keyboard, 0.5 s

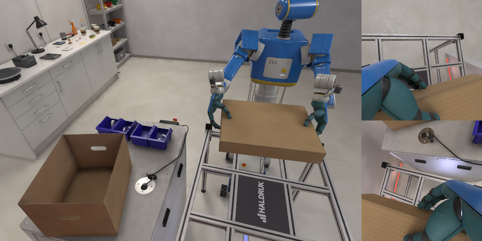R 186 603 778, 49 39 -78, -57 82 5, 57, tips 15 12 125, 21 80 125, 5 89 126. L 545 604 710, -73 40 -55, -56 -81 15, 56, tips 16 -13 125, 21 -78 125, 5 -90 126. Base. Camera 1900, -1 61 79, 100 2 0

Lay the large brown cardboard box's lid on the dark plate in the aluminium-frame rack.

R> f45 w1 x15 thumb 1 2 -1 index 1 1 0 L> f46 x15 thumb 1 0 0 index 0 -2 0 middle -1 0 0
